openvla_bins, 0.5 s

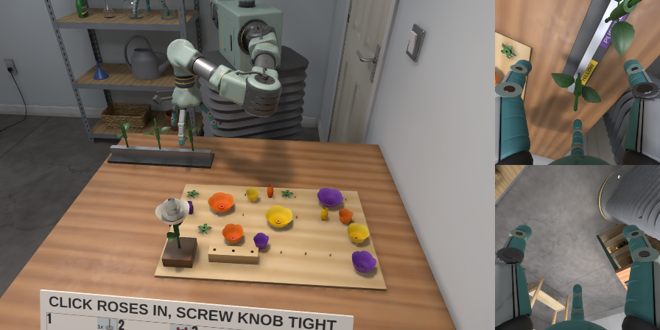R -443 -697 1536, 0 81 58, 34 55 -77, 142, tips 0 -82 147, 71 41 147, -71 41 147. L -187 -116 1098, 1 84 54, -76 -34 55, 142, tips 0 82 147, 71 -41 146, -71 -41 147. Base. Camera 672, 0 -81 -58

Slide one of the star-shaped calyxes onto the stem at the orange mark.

128 128 128 128 128 128 255 128 128 128 128 128 128 128 128 128 131 123 87 130 128 128 209 128 115 128 114 135 129 140 135 129 128 128 128
